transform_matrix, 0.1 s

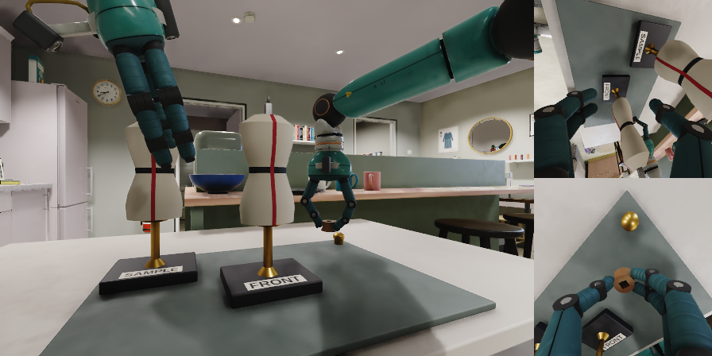R 605 -313 76, 0 2 -100, -66 -75 -1, 21, tips 0 -20 145, 12 18 146, -12 19 146. L 467 -13 209, 29 -30 -91, 96 10 28, 72, tips 0 46 145, 12 -44 147, -12 -44 147. Base. Head -19 0. Camera 179 -29 169, 95 -33 0, -33 -95 0
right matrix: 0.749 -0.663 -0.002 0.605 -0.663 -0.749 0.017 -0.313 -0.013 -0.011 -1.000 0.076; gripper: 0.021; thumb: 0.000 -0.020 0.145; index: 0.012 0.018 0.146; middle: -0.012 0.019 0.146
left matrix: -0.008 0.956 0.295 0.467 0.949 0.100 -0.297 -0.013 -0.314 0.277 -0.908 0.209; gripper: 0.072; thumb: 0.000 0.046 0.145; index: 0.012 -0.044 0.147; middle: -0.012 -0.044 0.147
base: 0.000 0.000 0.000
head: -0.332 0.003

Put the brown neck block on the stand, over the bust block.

right matrix: 0.763 -0.647 -0.005 0.594 -0.647 -0.763 0.008 -0.294 -0.009 -0.003 -1.000 0.125; gripper: 0.006; thumb: 0.000 -0.010 0.142; index: 0.012 0.012 0.144; middle: -0.012 0.013 0.144
left matrix: -0.009 0.956 0.295 0.467 0.949 0.100 -0.298 -0.013 -0.314 0.277 -0.908 0.209; gripper: 0.073
